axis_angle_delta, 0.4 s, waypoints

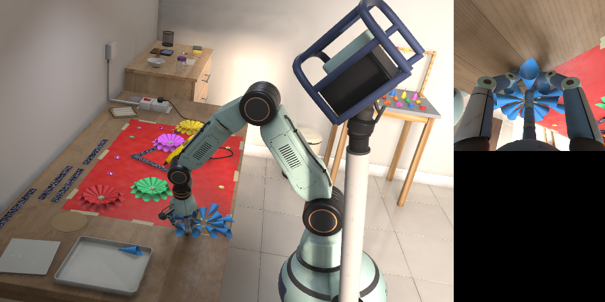R 384 -109 773, -11 -17 -98, 42 -90 11, 33, tips 0 -25 148, 18 11 145, -23 13 147. Base. Camera 218 1137 1722, 4 -89 -45, -99 -11 13

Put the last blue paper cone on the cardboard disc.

position: 0.1 0.1 2.7; rotation: 0.14 0.08 0.99 1.5; gripper: 3.7; thumb: 0.0 -0.4 -0.1; index: 0.3 0.2 0.1; middle: 0.0 0.1 0.0
